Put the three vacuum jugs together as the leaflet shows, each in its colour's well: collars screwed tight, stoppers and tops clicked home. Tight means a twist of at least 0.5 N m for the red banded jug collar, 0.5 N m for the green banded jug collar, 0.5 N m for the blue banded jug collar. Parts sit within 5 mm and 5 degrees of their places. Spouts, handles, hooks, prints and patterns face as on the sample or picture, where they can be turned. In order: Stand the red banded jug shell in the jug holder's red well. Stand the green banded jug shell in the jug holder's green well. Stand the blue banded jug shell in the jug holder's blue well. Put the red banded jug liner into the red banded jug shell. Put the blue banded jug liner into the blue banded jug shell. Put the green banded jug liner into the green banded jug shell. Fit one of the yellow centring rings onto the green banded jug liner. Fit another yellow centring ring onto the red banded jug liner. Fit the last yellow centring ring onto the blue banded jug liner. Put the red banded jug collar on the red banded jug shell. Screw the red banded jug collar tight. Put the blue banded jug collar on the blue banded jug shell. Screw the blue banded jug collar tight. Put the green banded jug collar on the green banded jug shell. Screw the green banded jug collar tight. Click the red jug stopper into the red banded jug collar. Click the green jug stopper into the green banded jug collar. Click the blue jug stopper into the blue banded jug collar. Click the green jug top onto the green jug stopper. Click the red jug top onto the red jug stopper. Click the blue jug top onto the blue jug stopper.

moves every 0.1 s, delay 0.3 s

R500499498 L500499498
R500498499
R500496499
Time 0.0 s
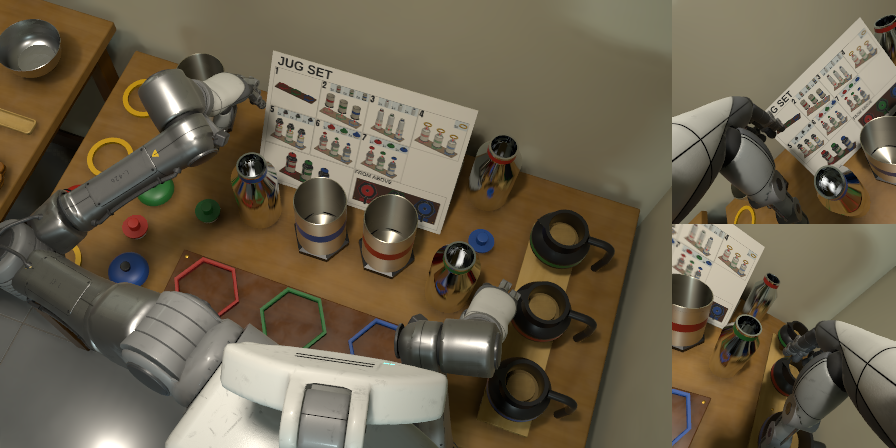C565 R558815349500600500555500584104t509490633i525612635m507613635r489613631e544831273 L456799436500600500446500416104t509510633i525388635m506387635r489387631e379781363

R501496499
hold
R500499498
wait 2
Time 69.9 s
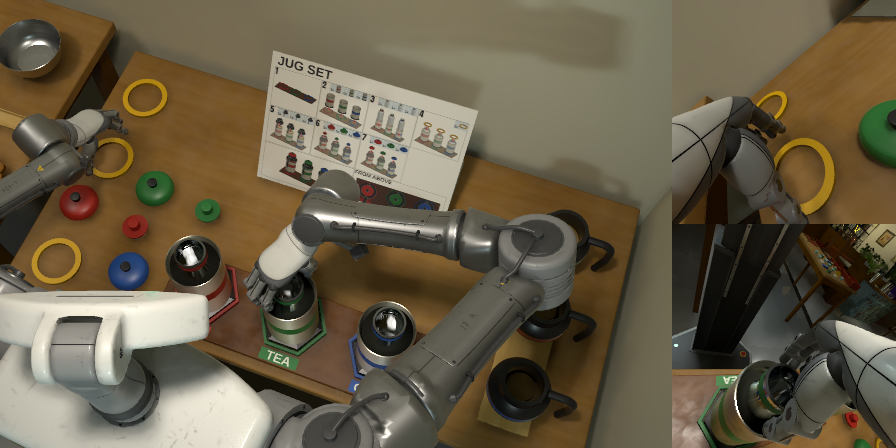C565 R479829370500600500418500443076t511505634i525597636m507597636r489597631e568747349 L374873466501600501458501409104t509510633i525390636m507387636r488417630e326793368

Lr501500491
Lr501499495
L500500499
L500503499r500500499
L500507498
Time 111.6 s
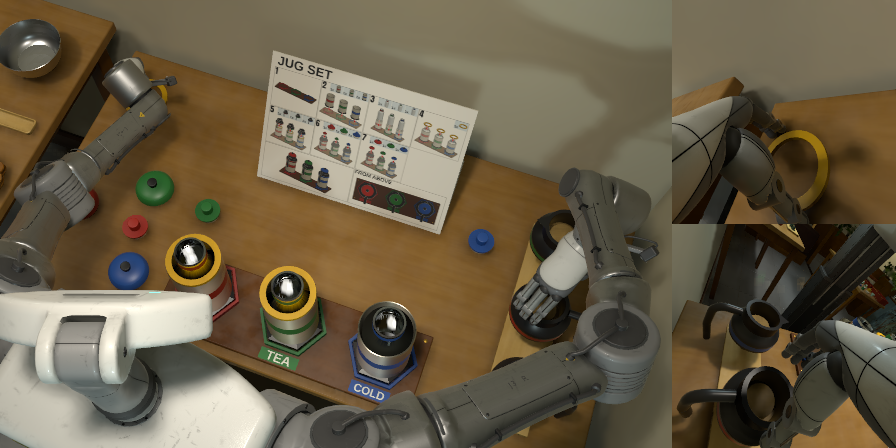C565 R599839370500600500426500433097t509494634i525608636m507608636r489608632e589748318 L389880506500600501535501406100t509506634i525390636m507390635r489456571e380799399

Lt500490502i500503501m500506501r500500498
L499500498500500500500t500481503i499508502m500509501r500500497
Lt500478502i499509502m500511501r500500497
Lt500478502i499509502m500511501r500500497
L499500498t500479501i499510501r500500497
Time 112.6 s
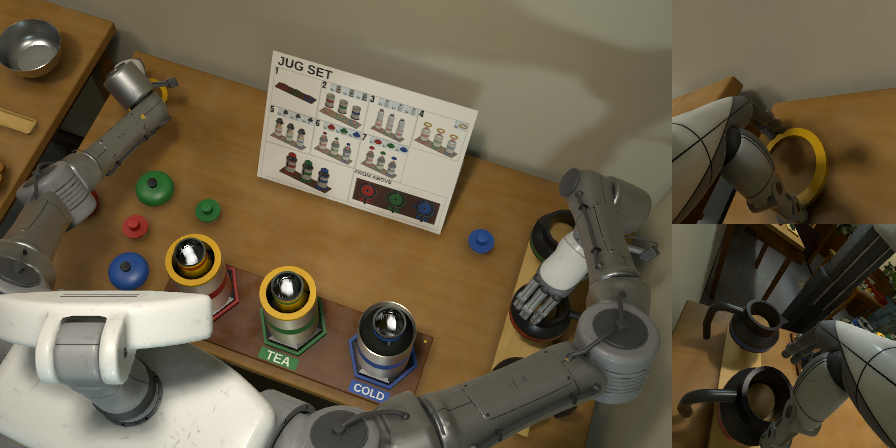C565 R599839370500600500426500433097t509494634i525608636m507608636r489608632e589748318 L389878506499600501534502406094t510503634i526394636m507392635r489456564e378800398

L525467469499514500500t500479502r500499498
L532470463499518499500t500478501
L537475458499521499500t500478501r500498499
L540478454499523500500t500478501e475498487
L540479454499523500500t500479502e478495491
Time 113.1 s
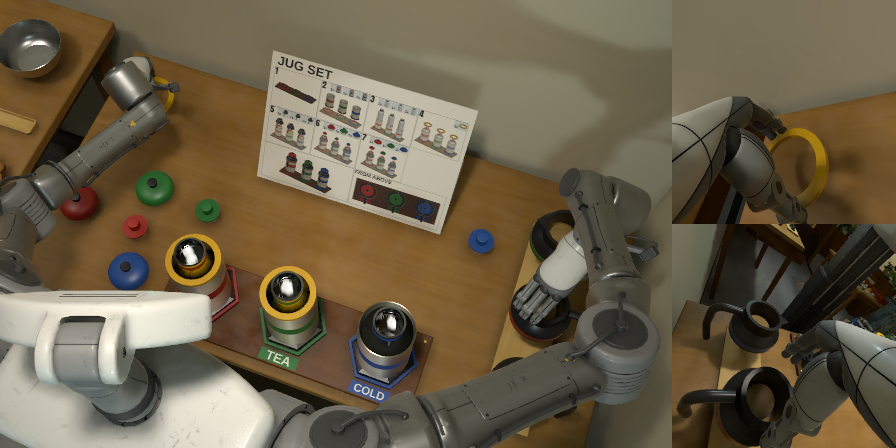C565 R599839370500600500426500433097t509494634i525608636m507608636r489608632e589748317 L400863493499600502515502401094t510503634i526394636m507393635r489454561e360802390

L541479453499523499500t500479502
L541479453499523499500t500479502
L540479453499524499500t500478501
L540479454499524499500t500478501
L540479454499523499500t500479501
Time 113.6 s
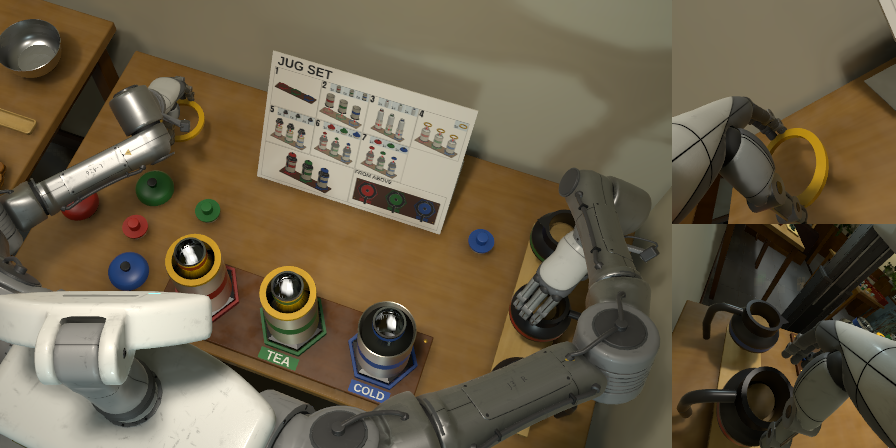C565 R599839370500600500426500433097t509494634i525608636m507608636r489608632e589748318 L421852470500600502474502403094t510503634i526394636m507393635r489453560e349801383

L541479454499523500500t500479502e500491510
L541479453499523500500t500479502e503490513
L540479454499523500500t500479502
L539480455499522499500t500478501
L538481457499522499500t500478501
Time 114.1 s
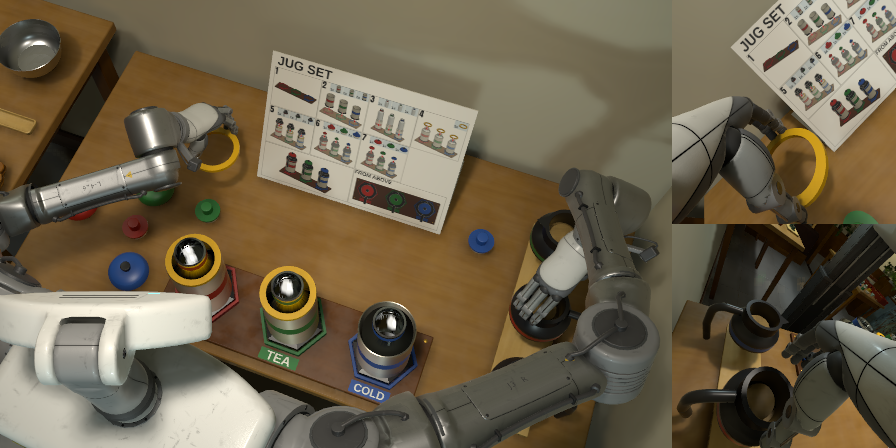C565 R599839370500600500426500433097t509494634i525608636m507608636r489608632e589748318 L442842446500600502437502422094t510503634i526394636m507393635r489453560e347798385

L538480457499522499500t500479501
L539479455499522500500t500479502
L540479454499523500500t500479502
L541479453499523500500t500479502
L540479453499523499500t500478501
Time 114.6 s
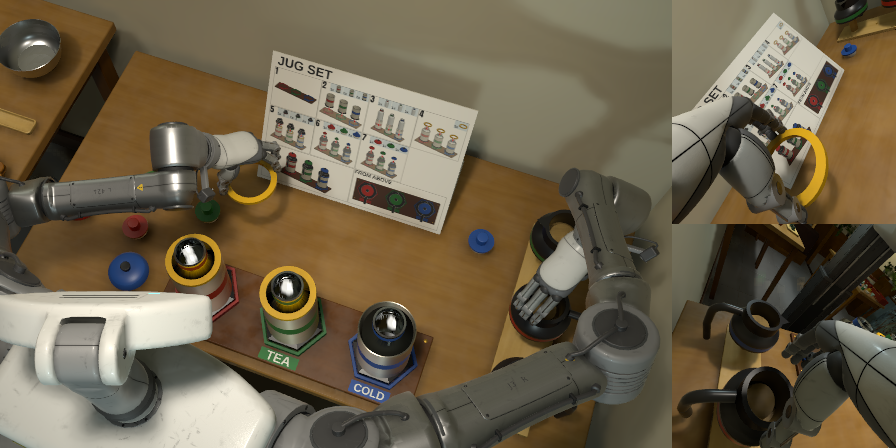C565 R599839370500600500426500433097t509494634i525608636m507608636r489608632e589748318 L462832423501600502412502452094t510503634i526394636m507393635r489453560e354796392

L540479453499523499500t500478501
L541482453499523500500t500479501
L541485453499524500500t500479502
L541489453499524500500t500479502
L541492453499524499500t500479502
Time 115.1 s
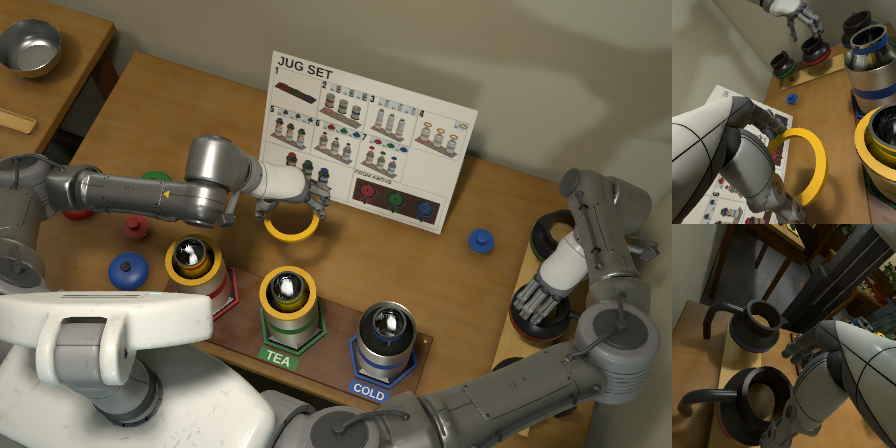C565 R599839370500600500426500433097t509494634i525608636m507608636r489608632e589748318 L484822399501600501400501491094t510503634i526394636m507393635r489453560e373793403

L542495452499524499500t500478501
L542498451500524499500t500479501
L541500452500523499500t500479501
L539502454499522499500t500479502
L534503460499519499500t500479502
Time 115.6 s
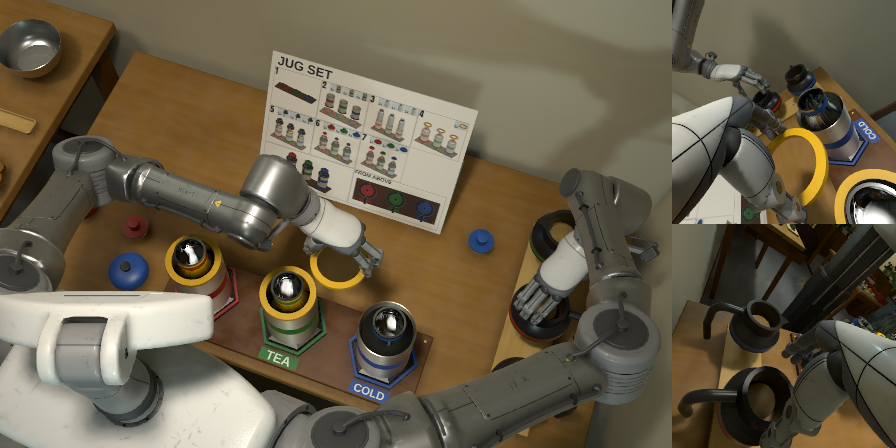C565 R599839370500600500426500433097t509494634i525608636m507608636r489608632e589748318 L506819374501600500406501534094t510503634i526394636m507393635r489453560e400790407

L527503467500516499500t500479502
L518503477500511499500t500478501
L511503486499507500500t500479501
L504501494t500479501
Lt500479502
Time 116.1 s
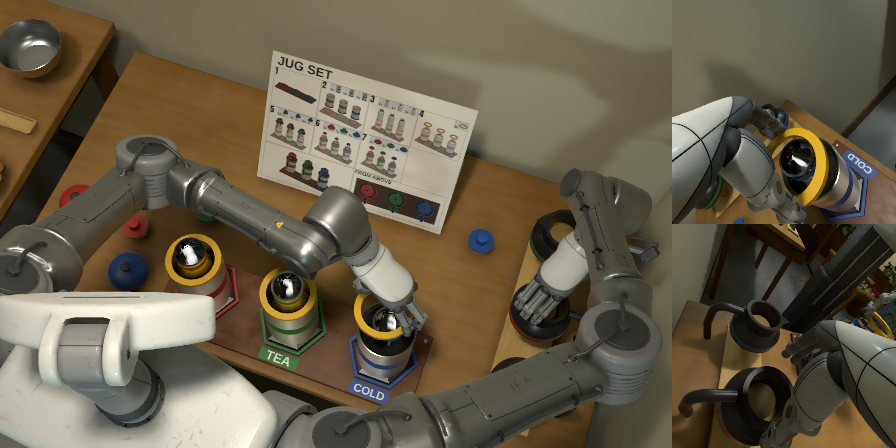C565 R599839370500600500426500433097t509494634i525608636m507608636r489608632e589748318 L522821355501600499421501562094t510503634i526394636m507393635r489453560e423787405

L499499499500500499500t500479502
Lt500479502
Lt500478501
L498500500501500499500t500479501
L497500499t500479501
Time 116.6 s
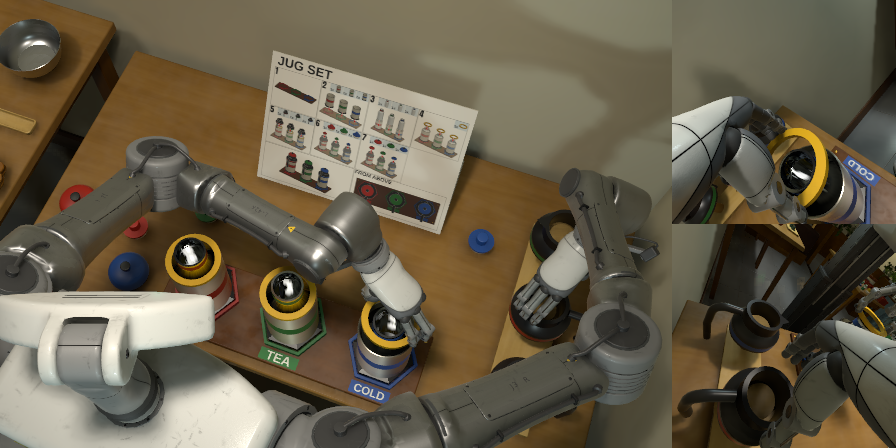C565 R599839370500600500426500433097t509494634i525608636m507608636r489608632e589748318 L524821354501600499423502564094t510503634i526394636m507393635r489453560e425787404

L497501499502500498500t500479502
L497503498503500498500t500479502
L497507498503500498500t500479502m501510500
L497512499t500478501
L498517500t500479501
